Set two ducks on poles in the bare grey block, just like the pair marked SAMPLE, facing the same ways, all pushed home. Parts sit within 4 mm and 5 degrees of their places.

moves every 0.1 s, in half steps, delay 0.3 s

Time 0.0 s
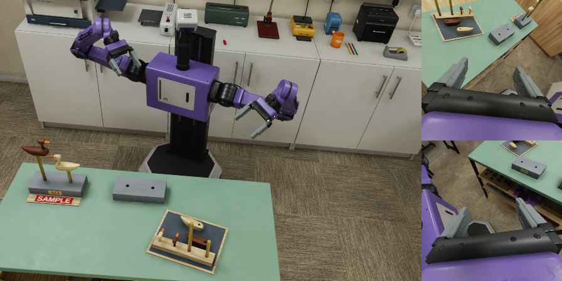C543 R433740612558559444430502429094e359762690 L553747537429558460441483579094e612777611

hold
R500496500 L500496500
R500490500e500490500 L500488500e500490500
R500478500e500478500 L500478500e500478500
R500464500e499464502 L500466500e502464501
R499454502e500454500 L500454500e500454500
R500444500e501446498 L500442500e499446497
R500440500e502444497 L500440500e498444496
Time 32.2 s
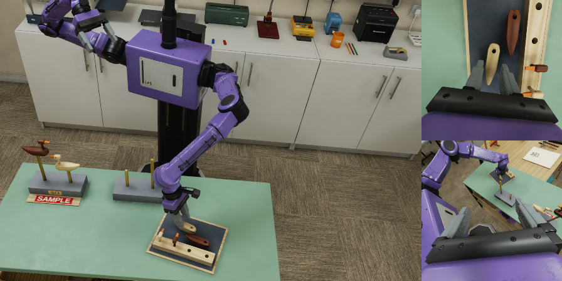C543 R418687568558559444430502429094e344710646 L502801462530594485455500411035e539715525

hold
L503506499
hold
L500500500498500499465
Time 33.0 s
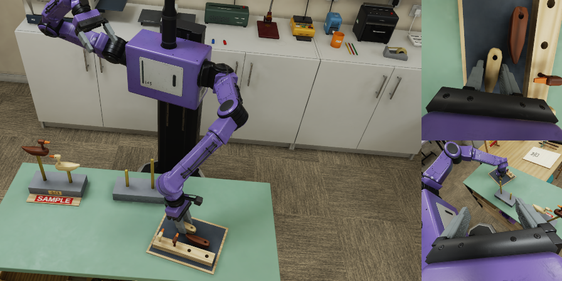C543 R418687568558559444430502429094e344710646 L504808461531594485456500410026e539720524

hold
L499492502
L496480502
L489462507500498500500
L475448513500494500500
L453434523500488500500
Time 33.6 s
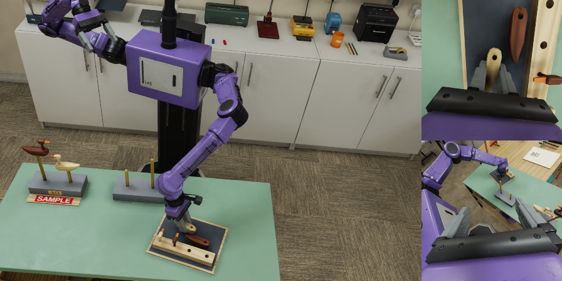C543 R418687568558559444430502429094e344710646 L504807461531594484456500410026e539719524

L432430534500484500500
L414430541500482500500
L403436546500480500500
L400440549503478499500
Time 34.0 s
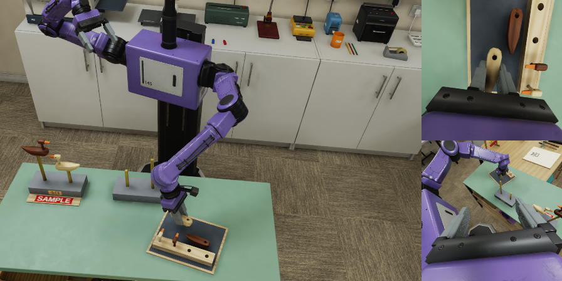C543 R418687568558559444430502429094e344710646 L498798464531594486460499408026e538715525

L399444550503478499500
L396448551502478501500
L396450551500478500500
L393452552500478500500
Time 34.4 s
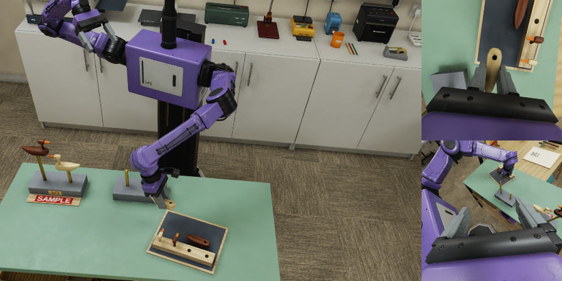C543 R418687568558559444430502429094e344710646 L481786472533594490472500404026e528709526

L395456553500480500500
L400466549500482500500
L412476544500484500500
L433486532500486500500
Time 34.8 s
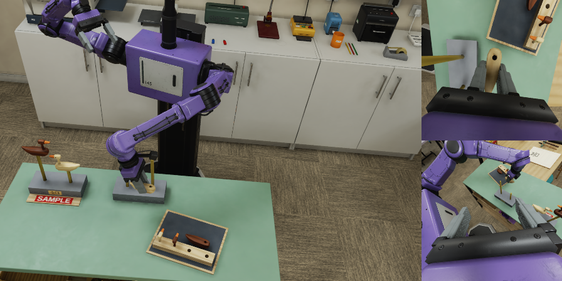C543 R418687568558559444430502429094e344710646 L462777481534594495486500401026e513707528

L456494522
L479498511499496502500
hold
hold
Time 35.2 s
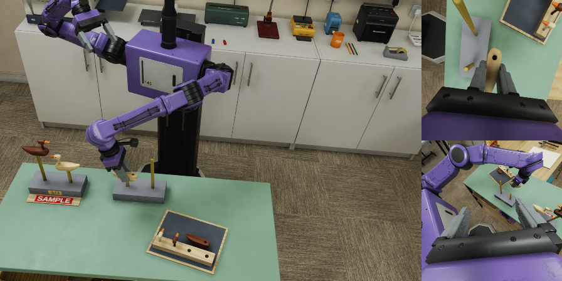C543 R418687568558559444430502429094e344710646 L446773488535594499496500400026e498709533

hold
hold
L500500504
L500500512
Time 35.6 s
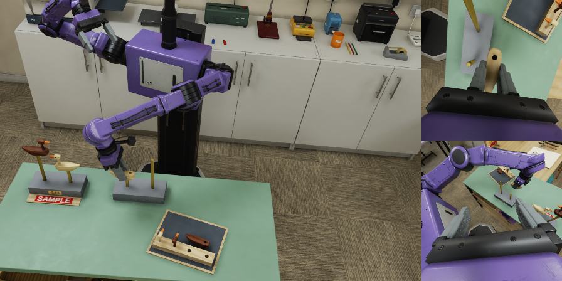C543 R418687568558559444430502429094e344710646 L445773489534594498497500400026e496709534

L501502524
L503504537500498500500
L503504544
L503504549
L503506542
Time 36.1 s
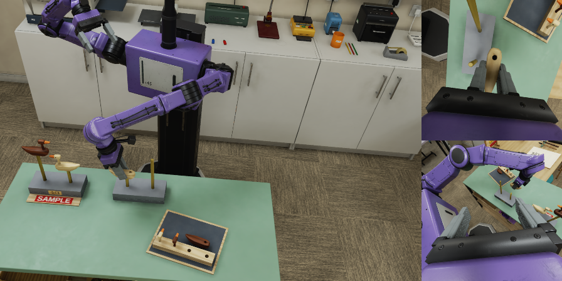C543 R418687568558559444430502429094e344710646 L445773491534594498497499400026e497708534

L501508533
L501508522
L500508512
L500510504
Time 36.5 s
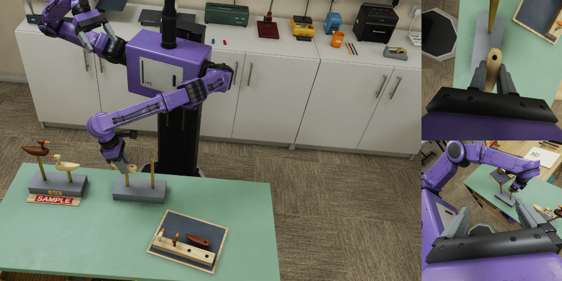C543 R418687568558559444430502429094e344710646 L445774499534594498497499400026e502705533

L502512501501500498500
L500512500
L500512500
L500510500
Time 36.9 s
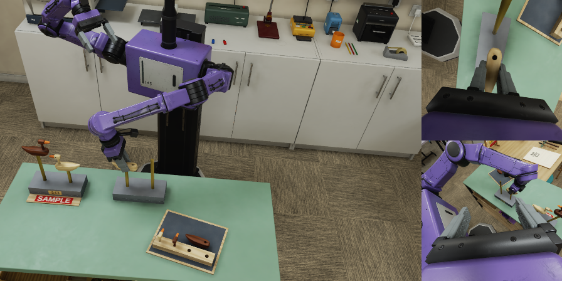C543 R418687568558559444430502429094e344710646 L445775502534594499497500400026e502705533

L500510500
L500512500499500497500
L497512501500500496500
L497512501499500494500
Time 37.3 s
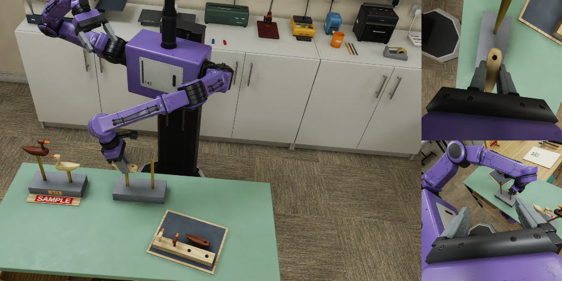C543 R418687568558559444430502429094e344710646 L445778502535594499497500400026e502707532

L497510501500500496500
L500510500499500497500
L502510501
hold
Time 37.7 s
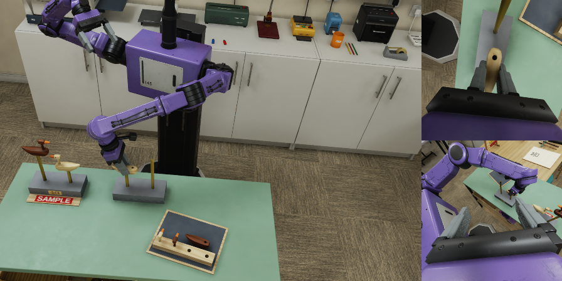C543 R418687568558559444430502429094e344710646 L445780502537593499497500400026e500708533

hold
L500502500
hold
hold
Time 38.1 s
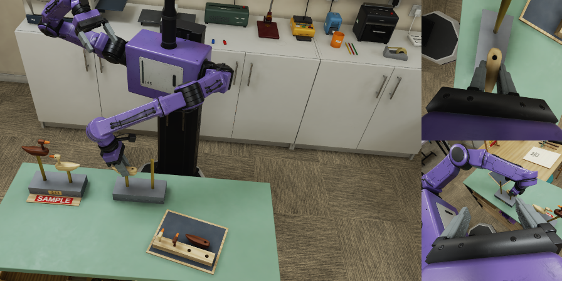C543 R418687568558559444430502429094e344710646 L445781502538592499498500400026e499709533

L503502499500500504500
L504502500500500507500
L503500499500500507500
L503500499501500506518
hold
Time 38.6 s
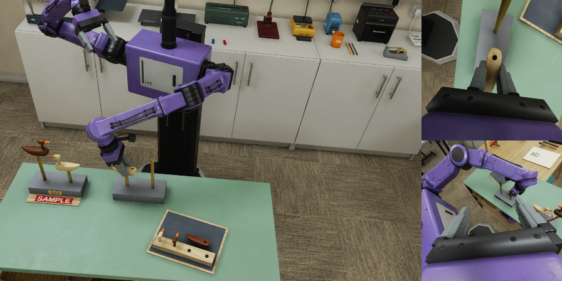C543 R418687568558559444430502429094e344710646 L445781502538593499497500400026e499709533

hold
hold
hold
L496494500501500498500
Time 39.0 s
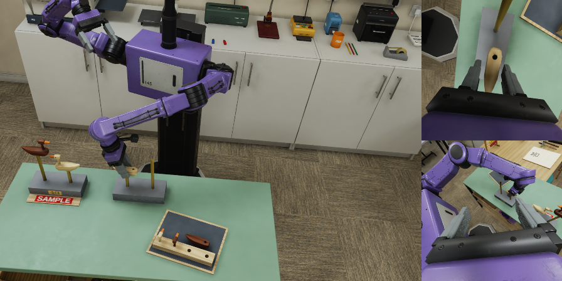C543 R418687568558559444430502429094e344710646 L445781502534594499498500400044e502709532

L493484500499500497500
L487466499500500496500
L487452494499502494488
L498444480500504496500
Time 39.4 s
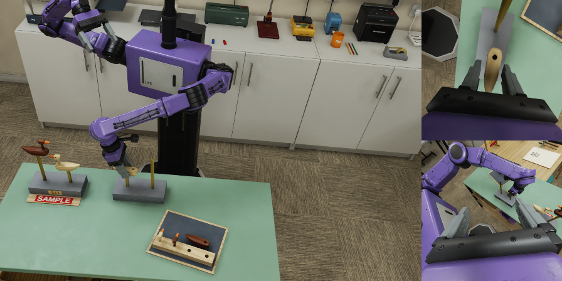C543 R418687568558559444430502429094e344710646 L445781502534594499498500400044e502709532

L515448467499506497500
L542462451501508498500
L564480438500508500500
L578498431500510500500
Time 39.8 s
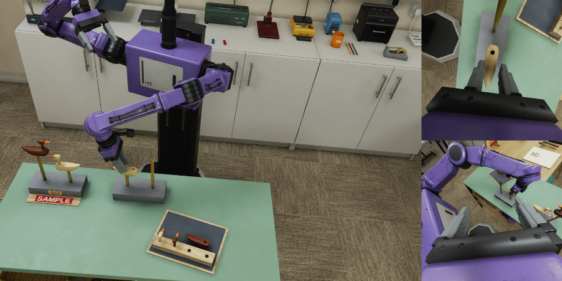C543 R418687568558559444430502429094e344710646 L443774500537593499496500400032e498706534

L585512430499510502500
L588520430500510500500
L589526432500510500500
L586528433500510500500
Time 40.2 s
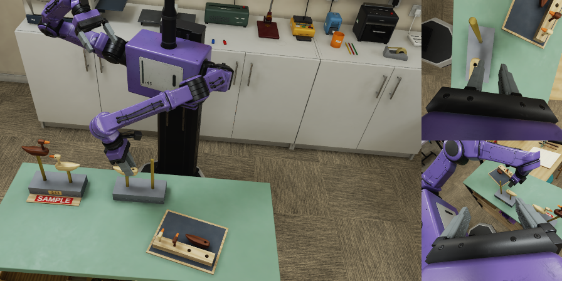C543 R418687568558559444430502429094e344710646 L453769490537593497491500400032e504703533

L588532434499510502500e554508484
L588534434501510503500
L586534436499510502500
L586536436499510502500
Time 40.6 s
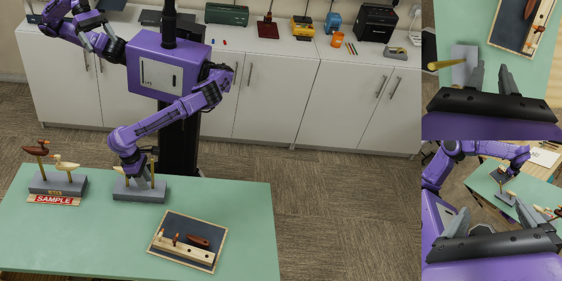C543 R418687568558559444430502429094e344710646 L469773478537593495485500401032e516704529

L585540437499510502500
L585544437502510501500
L584546439500510500500
L582550443500510500500
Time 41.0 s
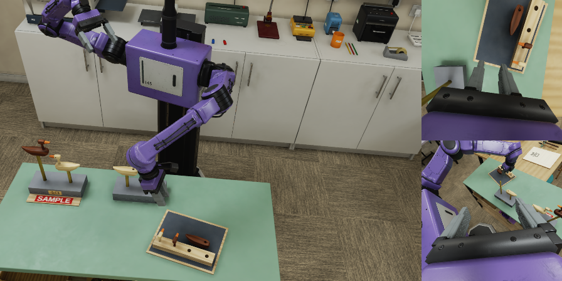C543 R418687568558559444430502429094e344710646 L485779466535593492479500402032e525707526

L578554445499510502500
L571554450499510502500
L560554460499510502500
L543544472
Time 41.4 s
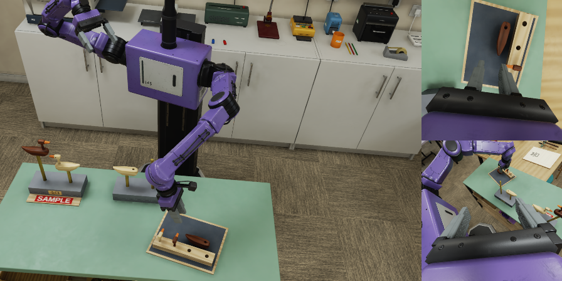C543 R418687568558559444430502429094e344710646 L500788455534594491473501404032e531713524

L527530483
L512514491
L505506496500502500500
hold
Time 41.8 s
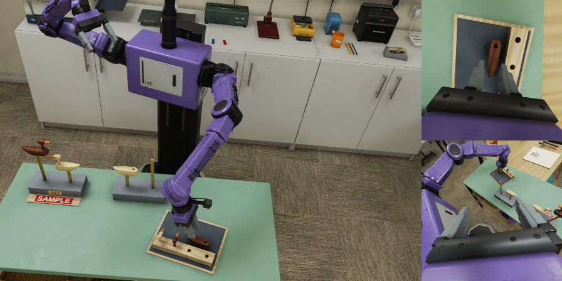C543 R418687568558559444430502429094e344710646 L512798448532594489467501406032e534721523

hold
hold
L500506500
L504516498
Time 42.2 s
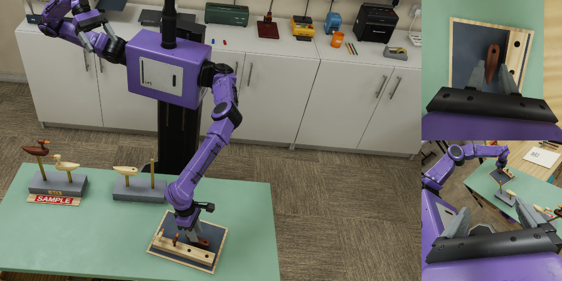C543 R418687568558559444430502429094e344710646 L514800447532594489466501406032e534722523

L509530496498500499500
L514540497
L514538497
L511530497
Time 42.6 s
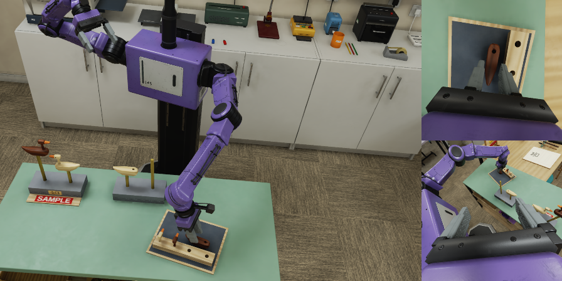C543 R418687568558559444430502429094e344710646 L514801446532594489466501406032e534723523

L504514498499502502500
hold
L500500500
L500500500500500500468
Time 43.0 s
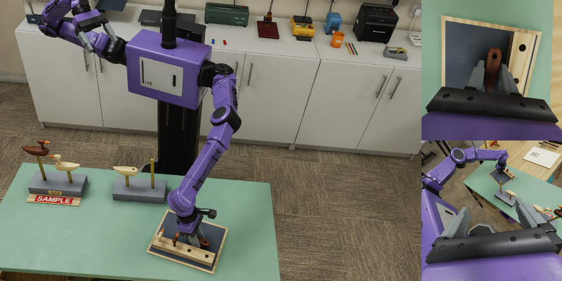C543 R418687568558559444430502429094e344710646 L516808446533594488466500406032e534727523

hold
L500500500
hold
hold
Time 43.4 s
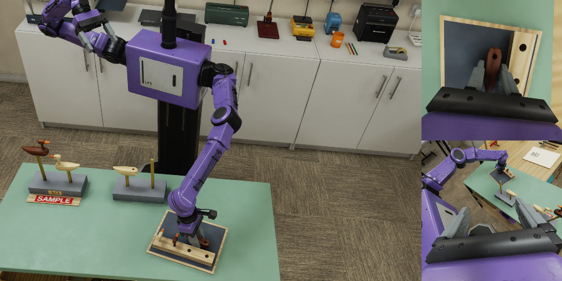C543 R418687568558559444430502429094e344710646 L516808446532594488466500406025e534727523

hold
L500492500
L500484500
L499470502500506500500
L497462505500512500500
L493458507500520500500
L489460510500528500500
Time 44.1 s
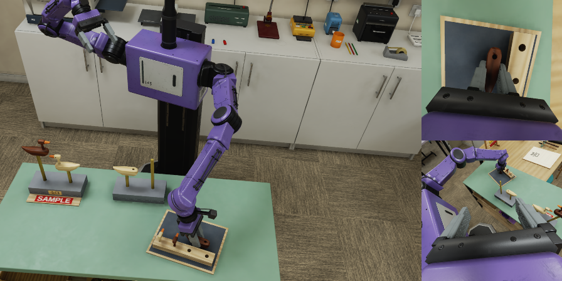C543 R418687568558559444430502429094e344710646 L516807446532594488466500406026e534726523

L487464510500536500500
L483466513500540500500
L482470517500542500500
L482470517500542500500
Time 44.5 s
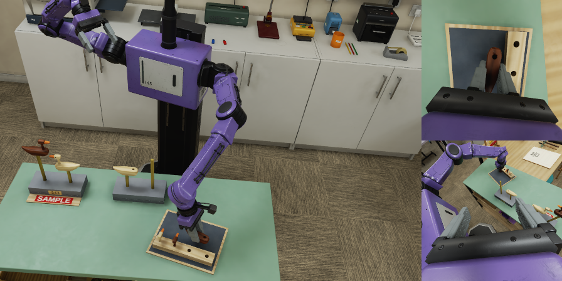C543 R418687568558559444430502429094e344710646 L515800447530594484455499411026e539720524

L481472519500542500500
L480472518500540500500
L480474518500540500500
L479472520502542501500
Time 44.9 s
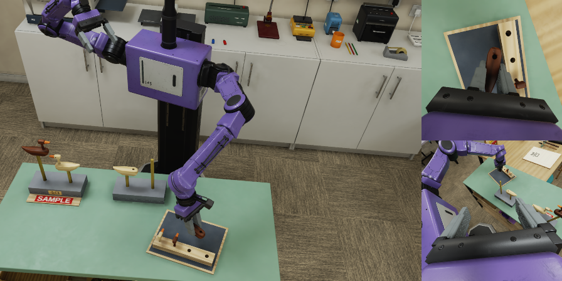C543 R418687568558559444430502429094e344710646 L512794449525594477434499425026e545714526

L479472520502542501500
L479472520500542500500
L479474520500542500500
L477474521500542500500
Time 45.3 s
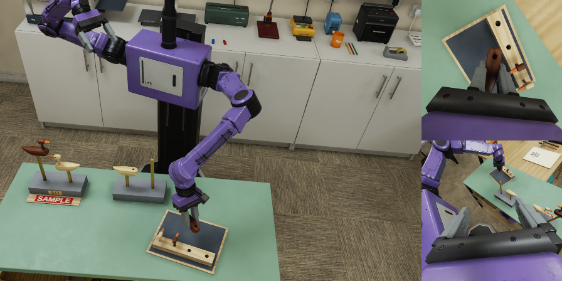C543 R418687568558559444430502429094e344710646 L508789453518594471416499445026e551710528

L477474521500540500500
L477474521500540500500
L477474521500542500500
L477474521500542500500
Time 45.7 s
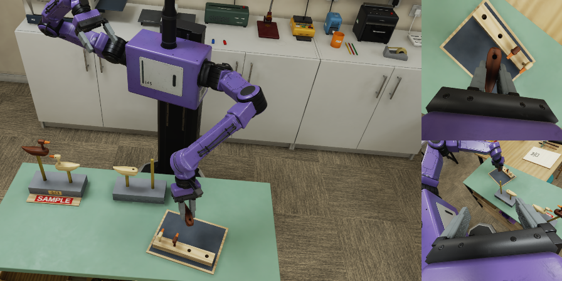C543 R418687568558559444430502429094e344710646 L504784456510594467405499469026e556708531

L479474522500542500500
L478476524501542498500
L476474523502542501500
L476476523502542501500
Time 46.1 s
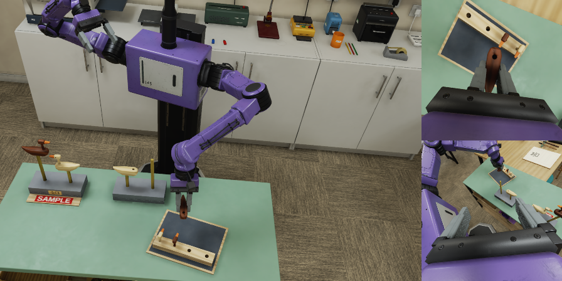C543 R418687568558559444430502429094e344710646 L500780460501594465400499495026e560706533

L476474523500540500500
L478474524500540500500
L478474524500542500500
L478476524500542500500
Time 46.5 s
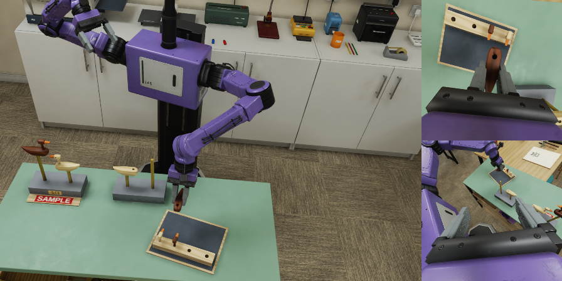C543 R418687568558559444430502429094e344710646 L496775464492594467402499522026e563705535

L478476524500542500500
L477476526500542500500
L477476526502542501500
L477476526502542501500
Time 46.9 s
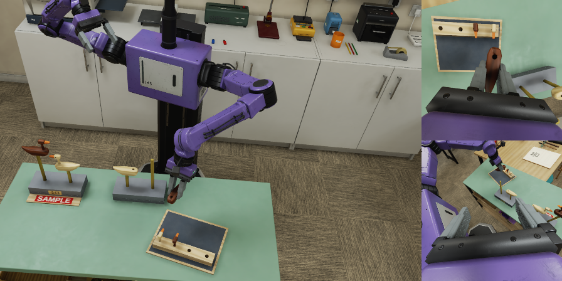C543 R418687568558559444430502429094e344710646 L492770469484594469411500546026e565704537

L477476526500540500500
L479476527500542500500
L479476527500542500500
L479476527500542500500
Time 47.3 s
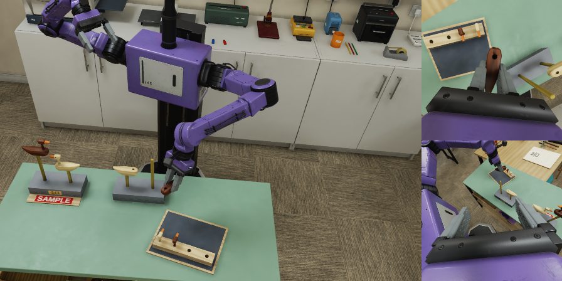C543 R418687568558559444430502429094e344710646 L487766473476594475427499568026e567704537

L477478526500542500500
L476478528500542500500
L478478529502540501500
L478478529500540500500
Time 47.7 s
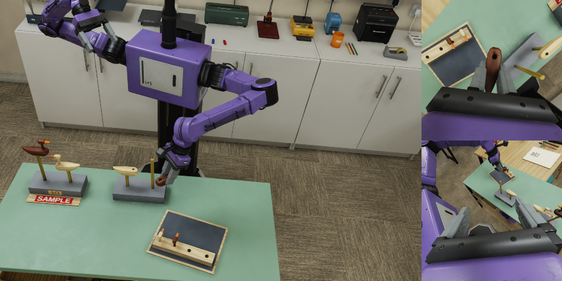C543 R418687568558559444430502429094e344710646 L483762478471594482447500585026e567703538

L479482530500542500500
L478484529500542500500
L479488527501538498500
L482490522500534500500
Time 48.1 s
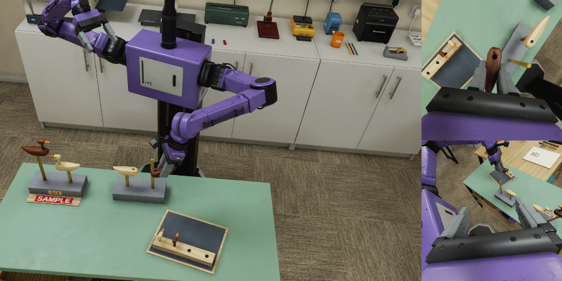C543 R418687568558559444430502429094e344710646 L479758483467594490471500596026e565703537

L487494518500524500500
L492496514502516501500
L496498507502508501500
hold
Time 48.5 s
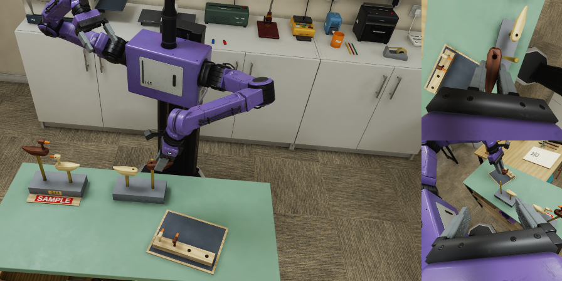C543 R418687568558559444430502429094e344710646 L475755488466594498495500600026e563702536

L500500500
hold
hold
L499500506
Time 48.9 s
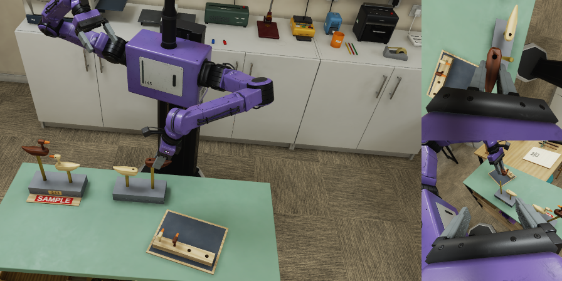C543 R418687568558559444430502429094e344710646 L474755489465594501503499600026e562702536

L494500513498500499500
L488502523
L485504533
L479504541501502498500
L478504543
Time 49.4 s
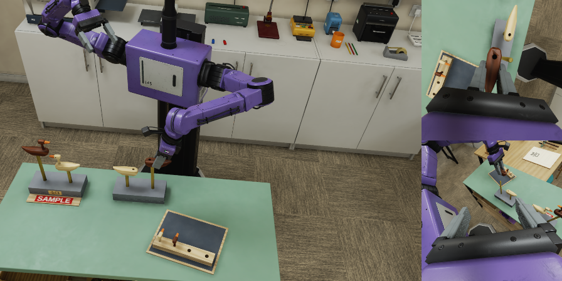C543 R418687568558559444430502429094e344710646 L474755490465594501503500600026e563702536

L480506540
L486510531
L490508520
L495508509
